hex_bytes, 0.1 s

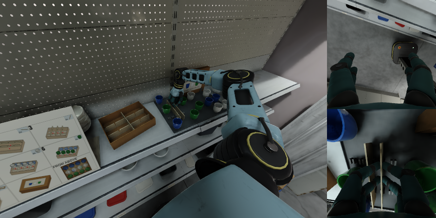R 76 501 581, -13 99 -6, 89 14 43, 0, tips 18 -7 130, 19 7 130, -19 7 131, -19 -7 130. L -521 418 -162, 0 100 0, 74 0 67, 112, tips 19 66 131, 19 -66 131, -19 -66 131, -19 66 131. Base. Head -42 43. Camera 543, 0 69 73, 100 0 0

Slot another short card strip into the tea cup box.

8007F77A6800800800FEB800800800800800800800800800800800800800800800800800800000800800800800800800800800800800800800800800800800800
